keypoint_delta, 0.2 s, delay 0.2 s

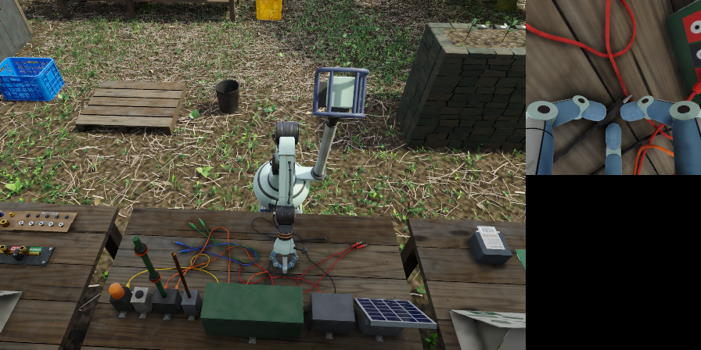R 87 1346 690, -1 85 -52, -87 -26 -42, 19, tips 0 -18 132, 15 9 132, -15 9 132. Base. Camera 1359, 0 74 67, 100 0 0

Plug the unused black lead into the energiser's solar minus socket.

R501513499492498496507502504t500505501i497498501m504497501 B500500500
